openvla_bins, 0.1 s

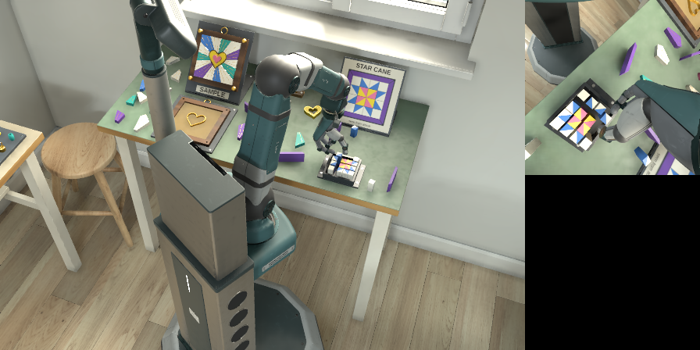R 228 -69 1768, 56 69 45, -75 19 64, 11, tips 17 24 124, 18 60 109, 5 40 64. Base. Camera 2108, 0 -66 -75

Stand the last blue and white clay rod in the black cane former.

128 125 123 128 128 128 31 128 128 128 128 128 128 128 128 128 128 128 128
